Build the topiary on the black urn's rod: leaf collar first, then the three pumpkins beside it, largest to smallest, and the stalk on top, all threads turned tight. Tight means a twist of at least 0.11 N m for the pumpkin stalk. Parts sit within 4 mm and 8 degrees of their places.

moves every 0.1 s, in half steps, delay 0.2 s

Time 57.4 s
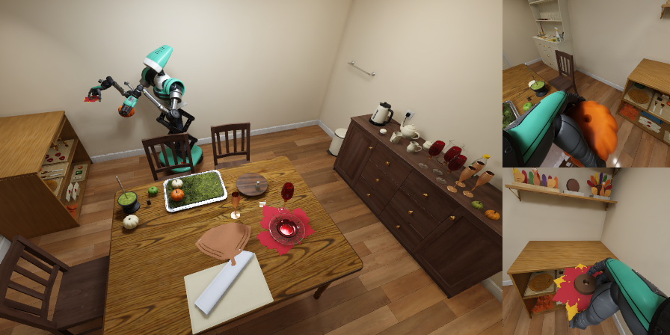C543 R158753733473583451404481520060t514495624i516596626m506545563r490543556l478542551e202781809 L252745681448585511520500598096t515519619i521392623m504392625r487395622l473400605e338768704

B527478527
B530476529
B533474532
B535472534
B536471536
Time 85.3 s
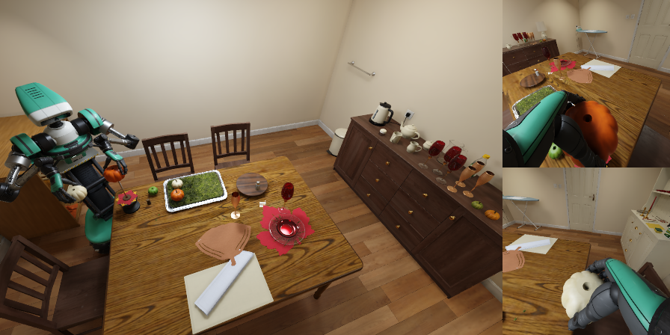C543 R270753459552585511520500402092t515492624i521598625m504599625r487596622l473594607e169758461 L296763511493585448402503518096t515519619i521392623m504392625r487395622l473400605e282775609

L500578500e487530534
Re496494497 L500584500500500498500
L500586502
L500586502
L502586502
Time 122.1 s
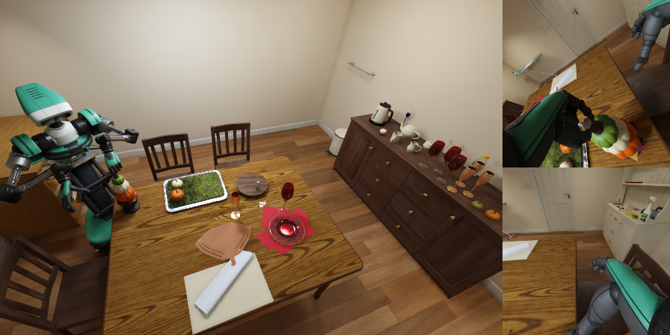C543 R270770459557582497495500400096t515477617i521617618m504617619r487618615l472615595e169763462 L296763511500600500447500585003t506468624i527444626m507456569r490459562l479459556e288758605

Lt495502500i503499499
Lt498504500i500497499
Lt505507500i494494500
Lt512508500i488493500
Lt515506500i487495500
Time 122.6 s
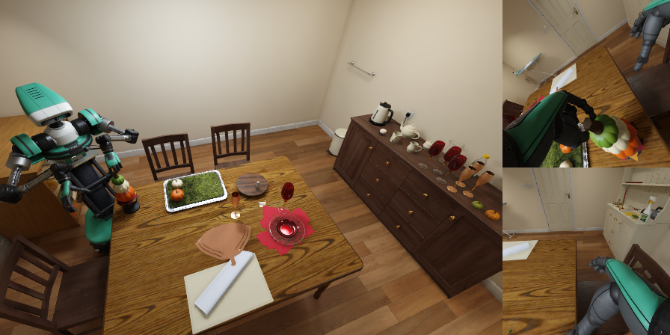C543 R270770459557582497495500400096t515477617i521617618m504617619r487618615l472615595e169763462 L296763511500600500447500585007t502471624i528442625m507456569r490459562l479459556e288758605

Lt511501500i491500500
Lt506494499i497506499
Lt502488498i501512498
Lt501488497i502512497
Lt498489498
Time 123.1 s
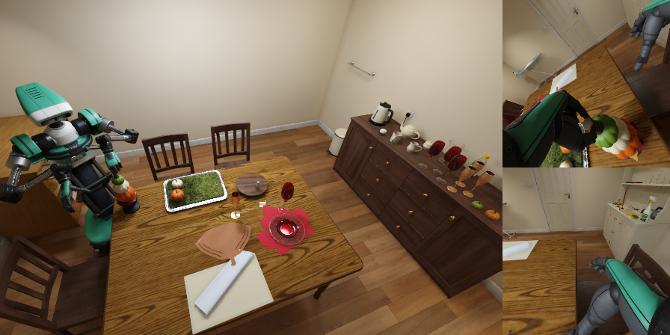C543 R270770459557582497495500400096t515477617i521617618m504617619r487618615l472615595e169763462 L296763511500600500447500585010t517473624i516441625m507456569r490459562l479459556e288758605

Lt497490498i502511497
Lt496489498i503511497
Lt496488497i504511496
Lt496487498i504512496
Lt497487498i503513496
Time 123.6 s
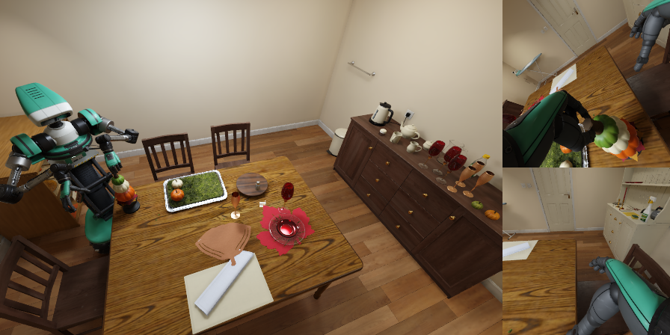C543 R270770459557582497495500400096t515477617i521617618m504617619r487618615l472615595e169763462 L296763511500600500447500585009t513472624i519442626m507456569r490459562l479459556e288758605

Lt498486498
Li500513496
Lt501487498i498513496
Lt496499500i504502500
Lt495502500i504499500
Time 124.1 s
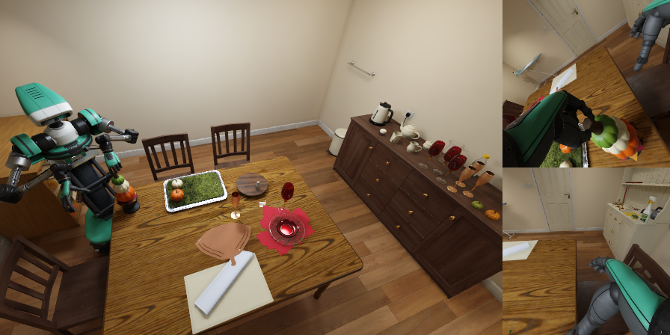C543 R270770459557582497495500400096t515477617i521617618m504617619r487618615l472615595e169763462 L296763511500600500447500585002t505468624i527445626m507456569r490459562l479459556e288758605

Lt496503500i502498499
Lt502506500i497495499
Lt509508500i490493500
Lt514507500i486494500
Lt513503500i489498500
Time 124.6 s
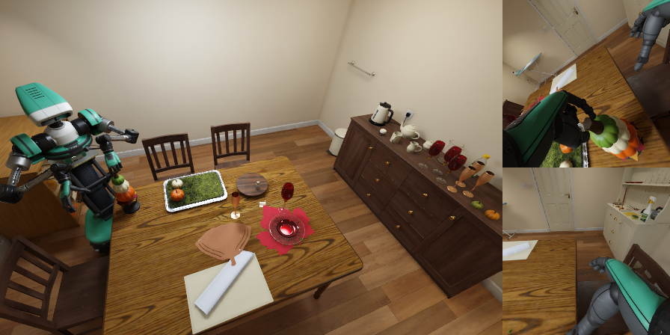C543 R270770459557582497495500400096t515477617i521617618m504617619r487618615l472615595e169763462 L296763511500600500447500585010t504473624i527441625m507456569r490459562l479459556e288758605

Lt508497499i495504499
Lt503490498i499510498
Lt501487497i501512497
Lt498489498i502511497
hold
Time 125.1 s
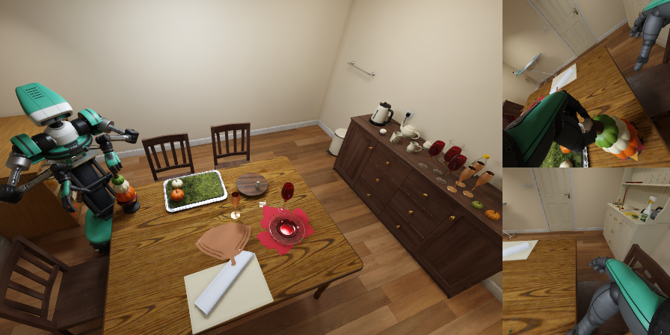C543 R270770459557582497495500400096t515477617i521617618m504617619r487618615l472615595e169763462 L296763511500600500447500585010t516473624i516441625m507456569r490459562l479459556e288758605

Lt497489498i503511497
Lt496489498i503511497
Lt496488497i504512496
Lt497487497i504512496
Lt498486498i503513496
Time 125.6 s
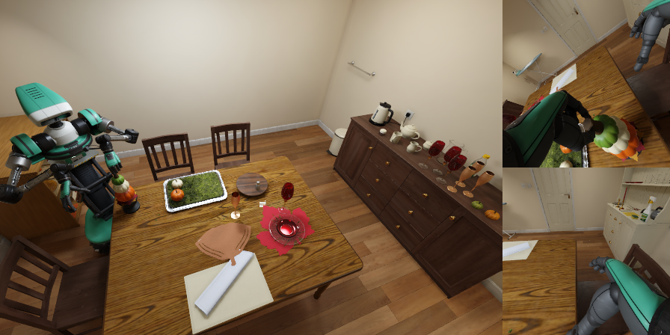C543 R270770459557582497495500400096t515477617i521617618m504617619r487618615l472615595e169763462 L296763511500600500447500585008t511472624i521442626m507456569r490459562l479459556e288758605

Lt499486498i501513496
L500500502i499513496
Lt496498500i502503500
Lt495501500i504500500
Lt495503500i503499499
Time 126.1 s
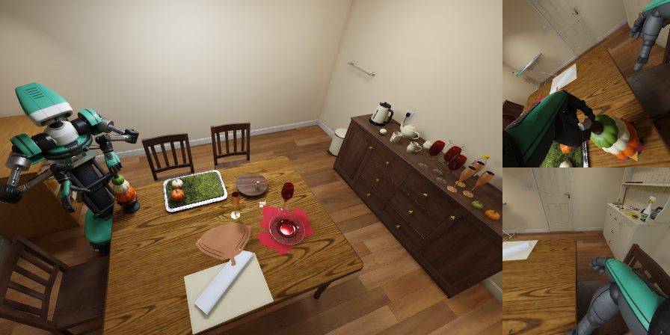C543 R270770459557582497495500400096t515477617i521617618m504617619r487618615l472615595e169763462 L296763511500600500447500585002t505467624i528445626m507456569r490459562l479459556e288758605

Lt500505500i499496499
Lt507508500i493494500
Lt513508500i487493500
Lt514506500i487495500
Lt509500499i492501499
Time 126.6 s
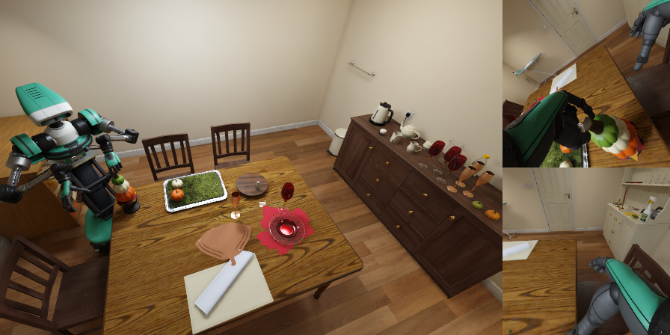C543 R270770459557582497495500400096t515477617i521617618m504617619r487618615l472615595e169763462 L296763511500600500447500585012t508474624i524439625m507456569r490459562l479459556e288758605

Lt505492499i498508499
Lt501487498i501513498
Lt498488498i501512497
hold
Li502511496
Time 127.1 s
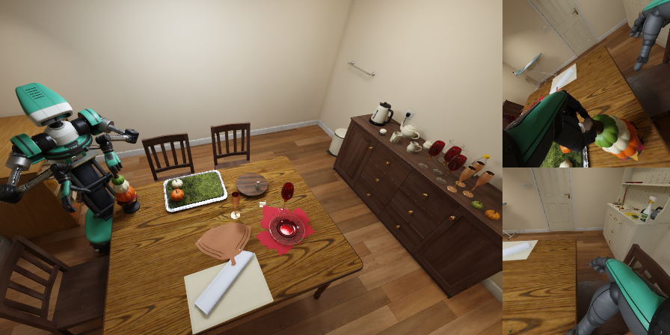C543 R270770459557582497495500400096t515477617i521617618m504617619r487618615l472615595e169763462 L296763511500600500447500585009t516473624i516441625m507456569r490459562l479459556e288758605

Lt497489497i504511496
Lt497488497i505511496
Lt496487498i505512497
Lt497487498i503513496
Lt498487498i501513496
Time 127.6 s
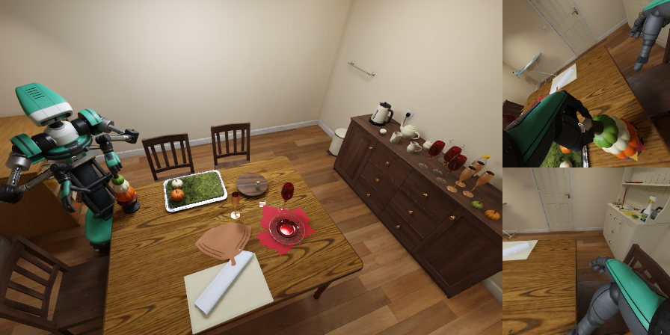C543 R270770459557582497495500400096t515477617i521617618m504617619r487618615l472615595e169763462 L296763511500600500447500585007t511471623i522442625m507456569r490459562l479459556e288758605

Lt500487498i499513496
Lt496498500i502504499
Lt496500500i504502499
Lt495502500i504500499
Lt498504500i501498499
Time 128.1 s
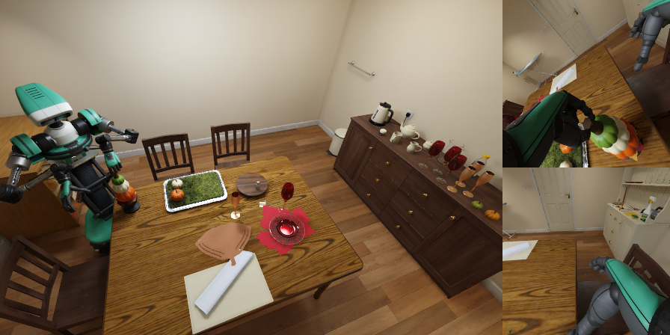C543 R270770459557582497495500400096t515477617i521617618m504617619r487618615l472615595e169763462 L296763511500600500447500585002t503467624i528444626m507456569r490459562l479459556e288758605

Lt504507500i495494500
Lt511508500i489493500
Lt514507500i486494500
L500500500t511502500i490499500
Lt506495499i495505499
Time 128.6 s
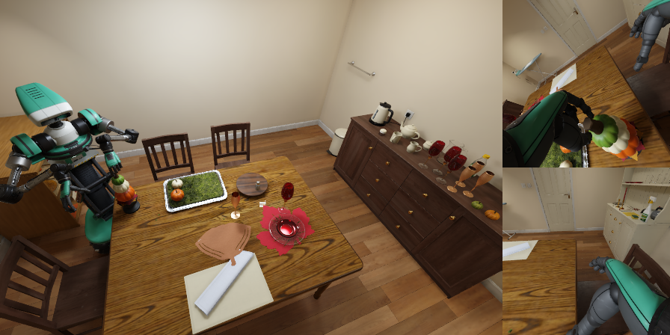C543 R270770459557582497495500400096t515477617i521617618m504617619r487618615l472615595e169763462 L296763511500600500447500585014t511476624i521438625m507456569r490459562l479459556e288758605

Lt503489498i500511498
Lt501487498i502513498
Lt498490498i502511497
Li502511497
Lt497489497i503511496
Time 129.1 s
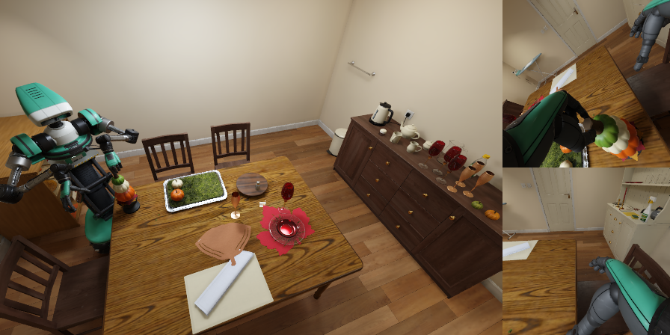C543 R270770459557582497495500400096t515477617i521617618m504617619r487618615l472615595e169763462 L296763511500600500447500585009t516472624i516441626m507456569r490459562l479459556e288758605

Lt497489497i504511496
Lt496488498i504512496
Lt497487498i503512496
Lt498487498i502513496
Lt499487498i501513496
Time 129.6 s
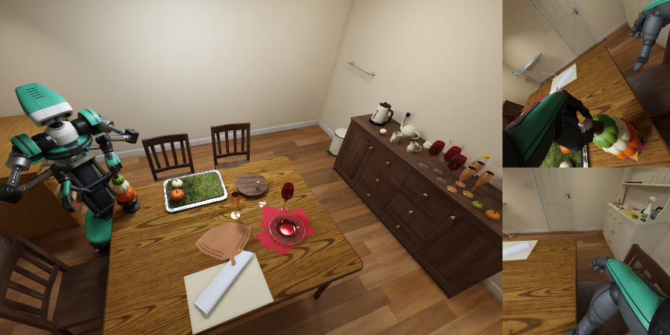C543 R270770459557582497495500400096t515477617i521617618m504617619r487618615l472615595e169763462 L296763511500600500447500585007t509471624i522442625m507456569r490459562l479459556e288758605

Lt501487498i500513496
Lt496499500i503503499
Lt495502500i504500500
Lt496504500i503498499
Lt501507500i498496500
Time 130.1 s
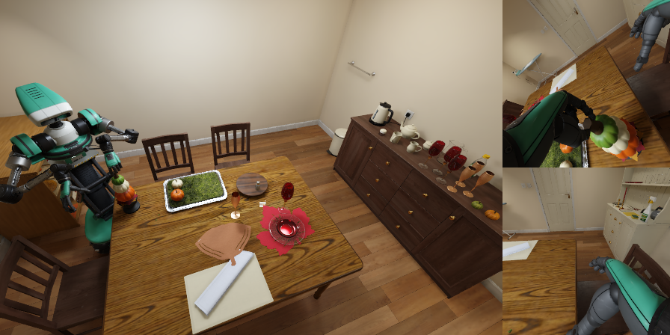C543 R270770459557582497495500400096t515477617i521617618m504617619r487618615l472615595e169763462 L296763511500600500447500585001t503467624i529445625m507456569r490459562l479459556e288758605

Lt508508500i491493500
Lt514508500i487494500
Lt513504500i488497500
Lt508498499i493502499
Lt503491499i498509499
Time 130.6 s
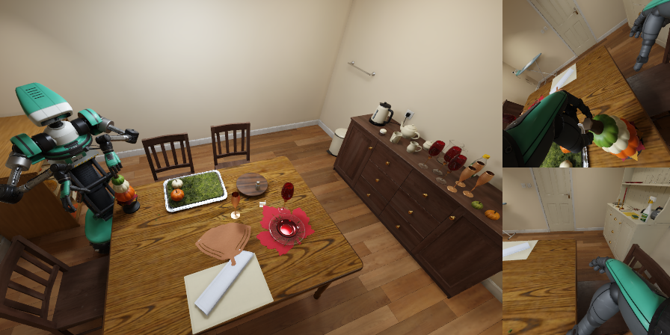C543 R270770459557582497495500400096t515477617i521617618m504617619r487618615l472615595e169763462 L296763511500600500447500585015t513476624i518438625m507456569r490459562l479459556e288758605

Lt501487498i501513497
Lt499489498i502512497
Lt498490498
Li503511497
Lt497489498
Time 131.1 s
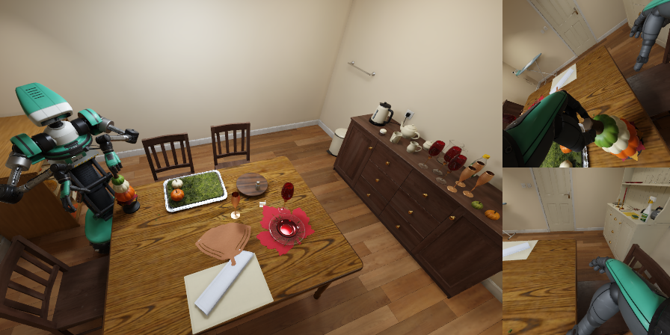C543 R270770459557582497495500400096t515477617i521617618m504617619r487618615l472615595e169763462 L296763511500600500447500585009t516472624i516441625m507456569r490459562l479459556e288758605

Lt496488497i504512496
Lt496487498i504512496
Lt497487498i504513496
Lt498487498i502513496
Lt500487498i500514496
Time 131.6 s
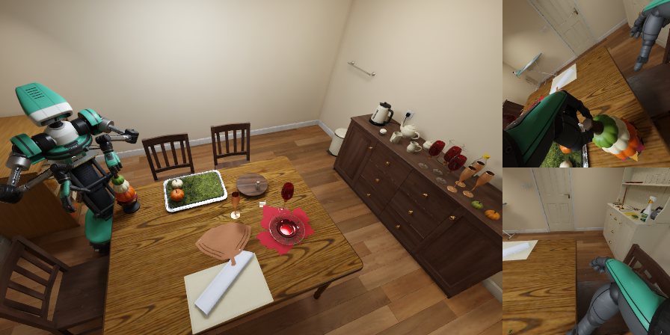C543 R270770459557582497495500400096t515477617i521617618m504617619r487618615l472615595e169763462 L296763511500600500447500585006t508470624i523442626m507456569r490459562l479459556e288758605

Lt496498500i502504499
Lt495501500i503501499
Lt495503500i503499499
Lt499504500i500497500
Lt506507500i494494500
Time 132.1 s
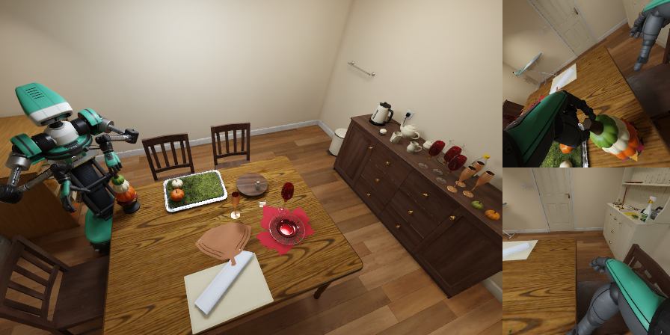C543 R270770459557582497495500400096t515477617i521617618m504617619r487618615l472615595e169763462 L296763511500600500447500585003t501468624i530444625m507456569r490459562l479459556e288758605

Lt513508500i488493500
Lt515506500i487495500
Lt510501500i491500500
Lt505494499i497507499
Lt502488498i501512497
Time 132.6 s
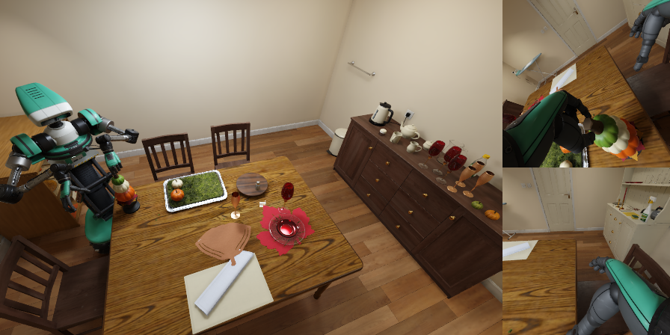C543 R270770459557582497495500400096t515477617i521617618m504617619r487618615l472615595e169763462 L296763511500600500447500585015t515476624i517437625m507456569r490459562l479459556e288758605

Lt501488498i502512497
Lt498490498i501511497
Lt497490498i502511497
Lt497489497i503511496
Lt496488497i504512496
Lt496487498i504512496
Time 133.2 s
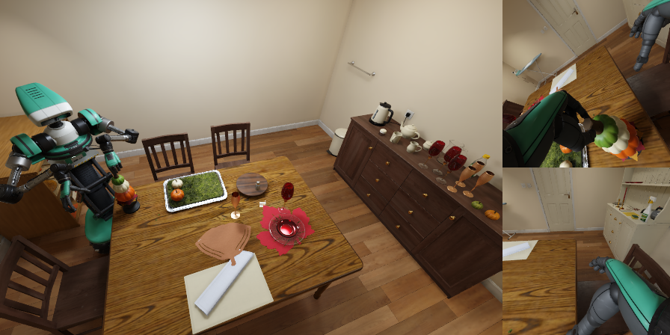C543 R270770459557582497495500400096t515477617i521617618m504617619r487618615l472615595e169763462 L296763511500600500447500585009t514472624i517441625m507456569r490459562l479459556e288758605

Lt497487498i504513496
Lt498486498
Li500514496
hold
Lt496500500i503502500
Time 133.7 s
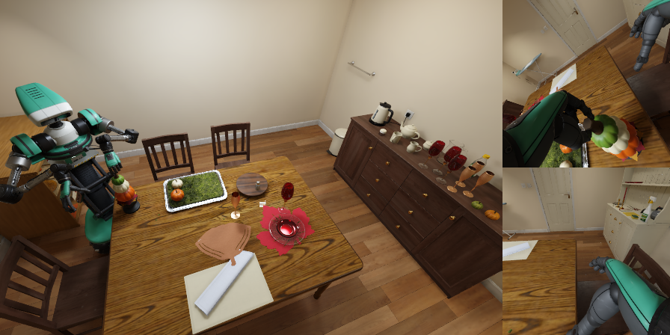C543 R270770459557582497495500400096t515477617i521617618m504617619r487618615l472615595e169763462 L296763511500600500447500585003t506468624i526444626m507456569r490459562l479459556e288758605

Lt494502500i503499499
Lt496503500i502498499
Lt502507500i497495499
Lt510508500i491493500
Lt515507500i487494500
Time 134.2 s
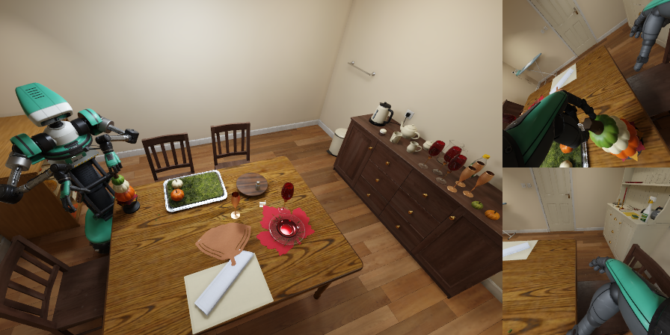C543 R270770459557582497495500400096t515477617i521617618m504617619r487618615l472615595e169763462 L296763511500600500447500585006t501470624i529443625m507456569r490459562l479459556e288758605

Lt513503500i489498500
L500500500t507497499i494504499
Lt503490498i499510498
Lt500487498i501513498
Lt498489498
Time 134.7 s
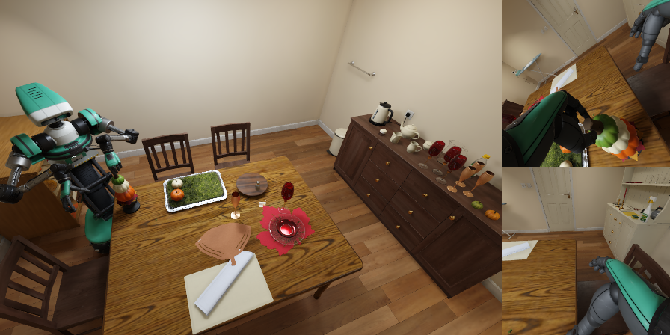C543 R270770459557582497495500400096t515477617i521617618m504617619r487618615l472615595e169763462 L296763511500600500447500585011t517474623i516440625m507456569r490459562l479459556e288758605

Li502511497
Lt497489498i503511496
Lt496489498i504511496
Lt496488497i504511496
Lt497487497i504512496
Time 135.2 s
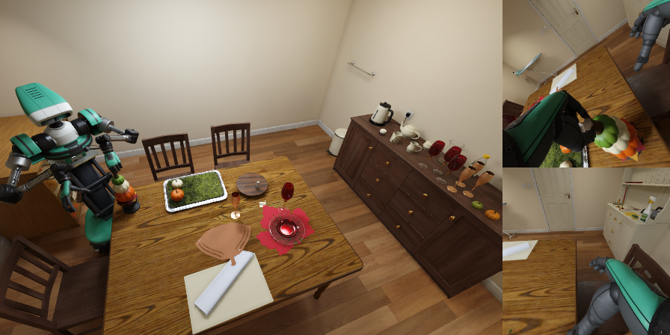C543 R270770459557582497495500400096t515477617i521617618m504617619r487618615l472615595e169763462 L296763511500600500447500585009t514472624i518442625m507456569r490459562l479459556e288758605

Lt498486498i503513496
Lt499486498i502513496
Li499513496
Lt496498500i502503500
Lt495502500i504500500
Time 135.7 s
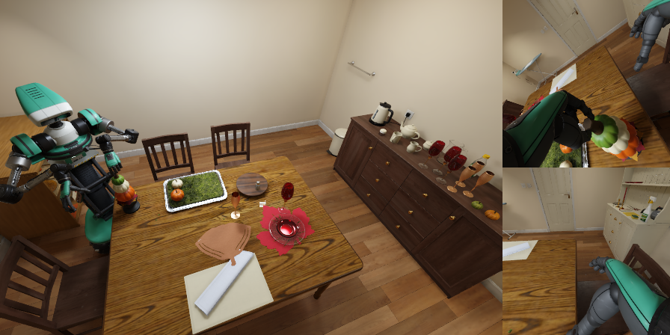C543 R270770459557582497495500400096t515477617i521617618m504617619r487618615l472615595e169763462 L296763511500600500447500585002t506467624i527444626m507456569r490459562l479459556e288758605

Lt495503500
Lt500505500i500497499
Lt507508500i493494499
Lt513508500i487493500
Lt514506500i487495500
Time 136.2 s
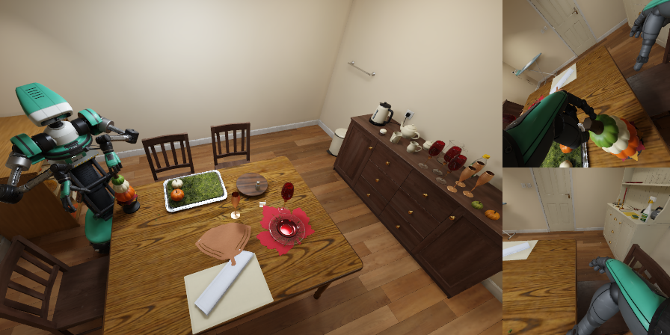C543 R270770459557582497495500400096t515477617i521617618m504617619r487618615l472615595e169763462 L296763511500600500447500585008t503472624i528442625m507456569r490459562l479459556e288758605

Lt509499500i492501500
Lt504492499i497508499
Lt501487498i501513498
Lt498488498i501512497
hold
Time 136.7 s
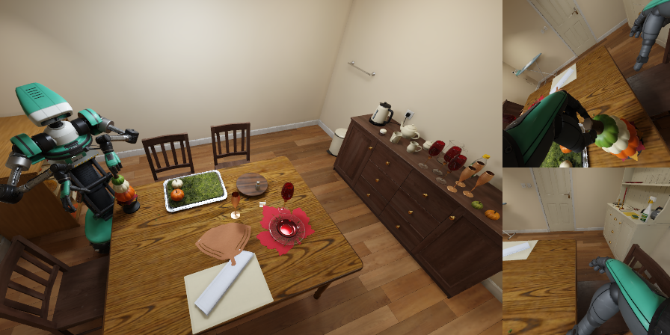C543 R270770459557582497495500400096t515477617i521617618m504617619r487618615l472615595e169763462 L296763511500600500447500585010t516473624i516441625m507456569r490459562l479459556e288758605

Lt498490497i503511496
Lt497489497i504511496
Lt497488497i505511496
Lt497487498i504512496
Lt497487498i503513496
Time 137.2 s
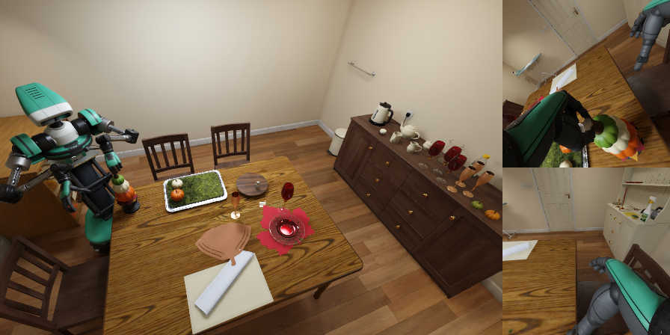C543 R270770459557582497495500400096t515477617i521617618m504617619r487618615l472615595e169763462 L296763511500600500447500585008t512472624i520442626m507456569r490459562l479459556e288758605

Lt498487498i501513496
Lt500487498i500513496
Lt496498500i502504499
Lt496500500i503501499
Lt495502500i503499500
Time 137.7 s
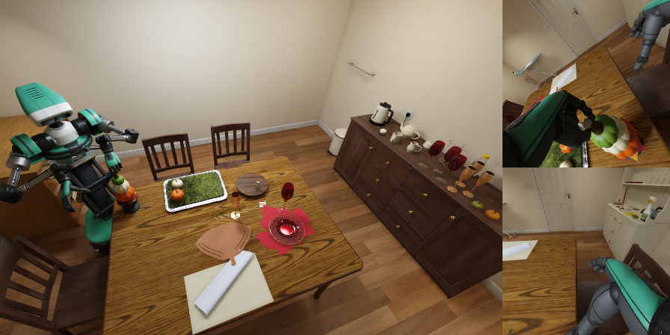C543 R270770459557582497495500400096t515477617i521617618m504617619r487618615l472615595e169763462 L296763511500600500447500585002t505467624i528445626m507456569r490459562l479459556e288758605

Lt498504500i501498500
Lt504507500i496495500
Lt511508500i489493500
Lt515507500i486494500
Lt511502500i489498500
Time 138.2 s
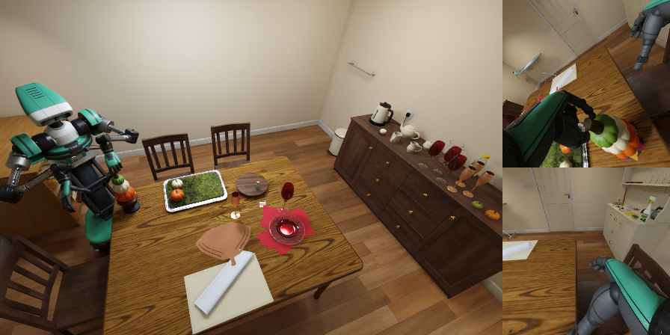C543 R270770459557582497495500400096t515477617i521617618m504617619r487618615l472615595e169763462 L296763511500600500447500585010t506473624i526440625m507456569r490459562l479459556e288758605

Lt506495499i495505499
Lt502489498i500511497
Lt501487498i502513497
Lt498489498i502511497
hold
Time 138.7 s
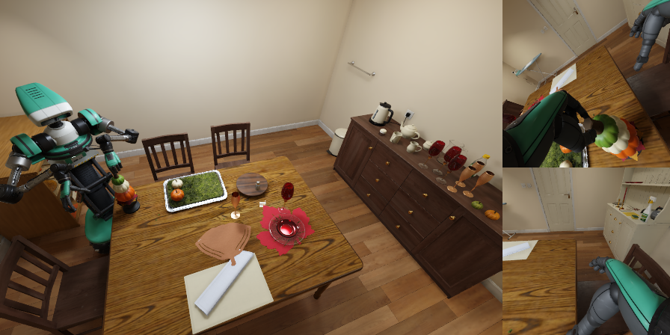C543 R270770459557582497495500400096t515477617i521617618m504617619r487618615l472615595e169763462 L296763511500600500447500585009t517473624i516441625m507456569r490459562l479459556e288758605

Lt497489497i503511496
Lt497489497i504511496
Lt496488497i504512496
Lt497487498i504513497
Lt497486498
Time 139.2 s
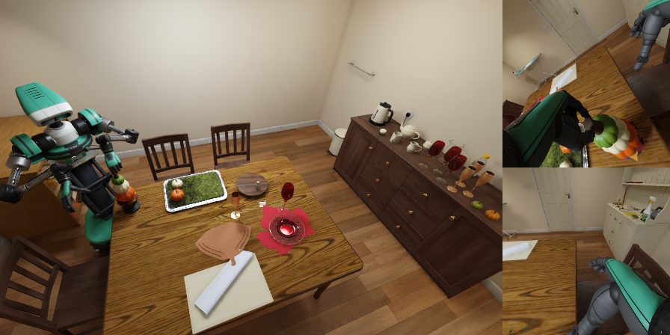C543 R270770459557582497495500400096t515477617i521617618m504617619r487618615l472615595e169763462 L296763511500600500447500585008t512472624i520442625m507456569r490459562l479459556e288758605

Li501513496
Lt501487498i499513496
Lt496499500i503503499
Lt495502500i504500499
Lt496503500i503498499
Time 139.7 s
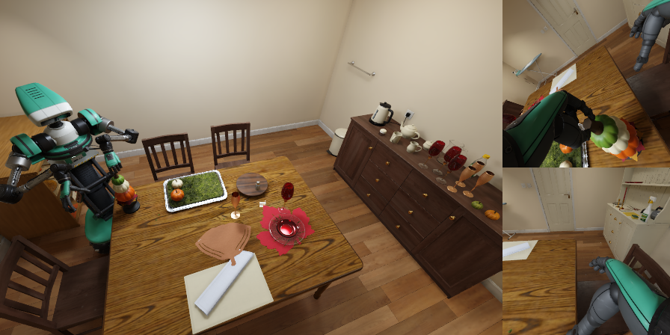C543 R270770459557582497495500400096t515477617i521617618m504617619r487618615l472615595e169763462 L296763511500600500447500585002t505467624i528445626m507456569r490459562l479459556e288758605

Lt501505500i498496500
Lt508508500i491493500
Lt514507500i487494500
Lt513504500i488497500
Lt508498499i493502499
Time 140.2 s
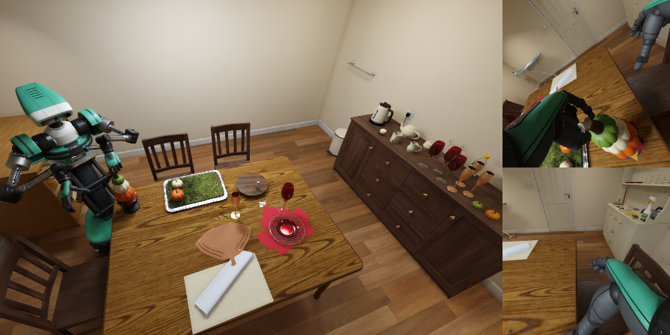C543 R270770459557582497495500400096t515477617i521617618m504617619r487618615l472615595e169763462 L296763511500600500447500585013t509475624i523438625m507456569r490459562l479459556e288758605

Lt503492498i498509498
Lt501488498i501513497
Lt499489498i502512497
Lt498490498
Lt498489498i503511497
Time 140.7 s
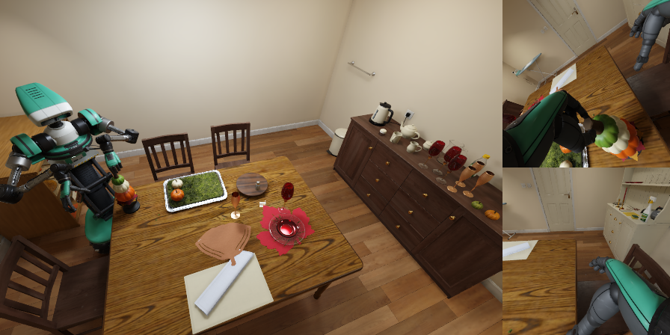C543 R270770459557582497495500400096t515477617i521617618m504617619r487618615l472615595e169763462 L296763511500600500447500585009t516473624i516441625m507456569r490459562l479459556e288758605

Lt497489498i504511497
Lt496488498
Lt496487498i503512496
Lt497487498i502513496
Lt499486498i502514496
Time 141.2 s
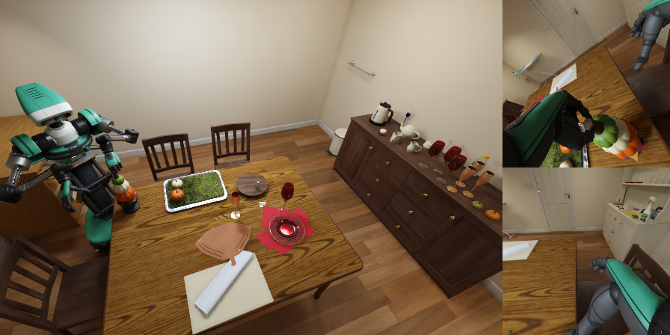C543 R270770459557582497495500400096t515477617i521617618m504617619r487618615l472615595e169763462 L296763511500600500447500585007t510471624i521442626m507456569r490459562l479459556e288758605

hold
Lt496498500i503504499
Lt495501500i504501499
Lt495502499i504499499
Lt499505500i500497500
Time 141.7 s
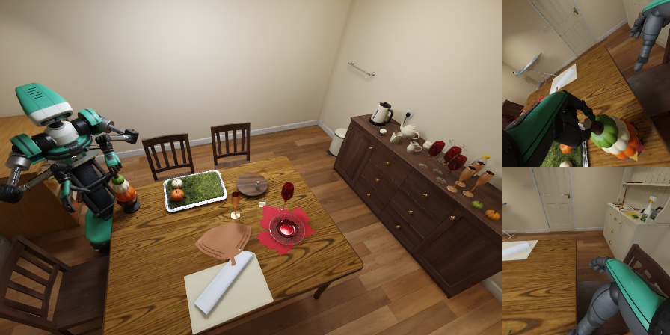C543 R270770459557582497495500400096t515477617i521617618m504617619r487618615l472615595e169763462 L296763511500600500447500585003t502468624i530445625m507456569r490459562l479459556e288758605

Lt506507500i494494500
Lt512508500i488493500
Lt515506500i487495500
L500500500t510501499i491500499
Lt505494499i496507499
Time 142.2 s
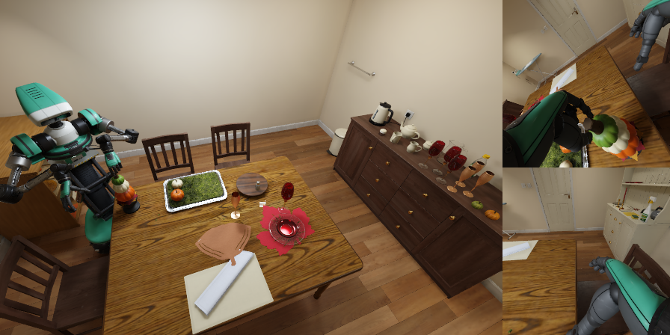C543 R270770459557582497495500400096t515477617i521617618m504617619r487618615l472615595e169763462 L296763511500600500447500585015t514476624i518437625m507456569r490459562l479459556e288758605

Lt501488498i500512497
Lt501488498i502512497
Lt498489498i502511497
hold
Lt497489498i503511497
